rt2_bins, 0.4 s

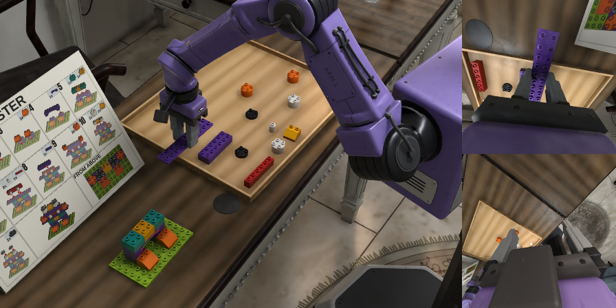R 594 -303 301, 0 0 -100, -52 -85 0, 94. L 506 340 85, 0 0 -100, 99 16 0, 31. Camera -311 977 1069, 51 -49 -71, -69 -73 0

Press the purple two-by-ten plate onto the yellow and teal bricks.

0 128 128 128 128 128 128 0 88 201 137 127 128 135 251
